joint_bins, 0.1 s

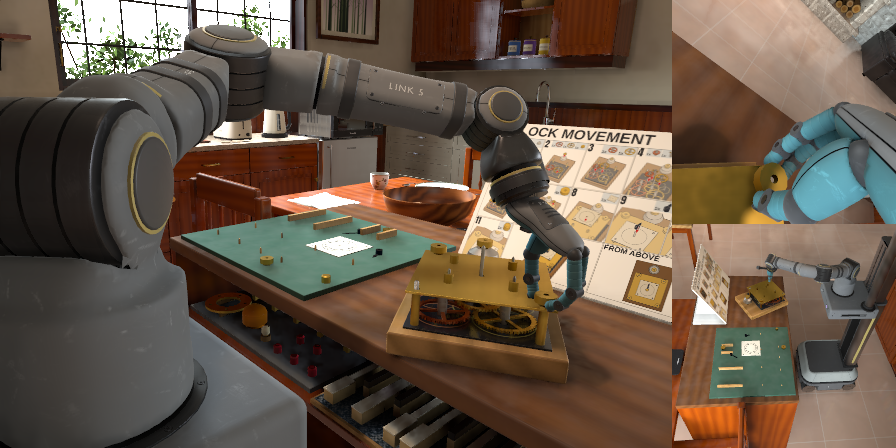R joints -44 72 -78 89 41 65 73, 512 -119 97, 5 7 -100, -23 -97 -8, 17, tips 12 21 104, 20 51 105, 5 50 105. Torso joints 593. Base. Camera -28 -344 323, 65 71 -26, 74 -67 1

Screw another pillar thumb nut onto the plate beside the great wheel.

128 126 128 127 127 130 126 56 129 127 128 128 128 128 129 129 128 128 128 128 128
